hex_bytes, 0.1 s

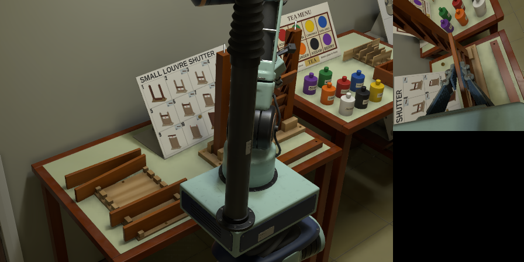R 275 905 1694, 28 76 59, 59 35 -73, 10. Base. Camera 1169, 0 55 84, 100 -1 0

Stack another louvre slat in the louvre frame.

7F97E8806800800800FF2800800800
